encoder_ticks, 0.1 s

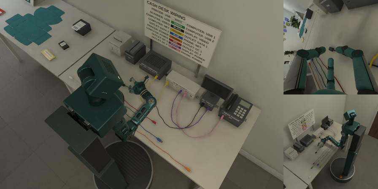R joints 3 -1 107 96 -77 101, 434 210 89, 25 82 -51, -9 -51 -86, 34, tips 0 -25 152, 22 12 152, -22 13 152. Torso joints 595. Base. Camera -162 -403 1292, 40 35 -85, 63 -77 -3
2083,2037,3265,3140,1176,3199,34,0,-25,152,22,12,152,-22,13,152,595,0,0,2048

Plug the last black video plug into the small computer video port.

2071,2093,3242,3114,1087,3248,33,0,-25,152,22,13,152,-22,13,152,595,0,0,2048
